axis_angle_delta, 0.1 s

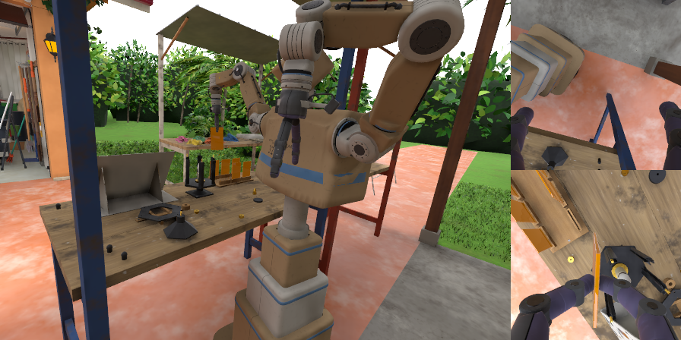R 61 -703 379, -7 1 -100, 32 95 -1, 0, tips 0 -7 145, 0 7 146. L 315 284 410, 0 0 -100, 82 57 0, 126, tips 0 75 146, 0 -74 147. Base. Camera 640 673 515, -52 -82 -24, -85 52 9

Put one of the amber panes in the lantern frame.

right position: 5.4 3.0 1.0; rotation: 0.08 0.08 -0.99 9.6; thumb: 0.0 2.3 -1.4; index: 0.0 -3.4 -2.3
left position: 0.0 0.0 0.0; thumb: 0.0 0.0 0.0
base: 0.0 0.0 0.0
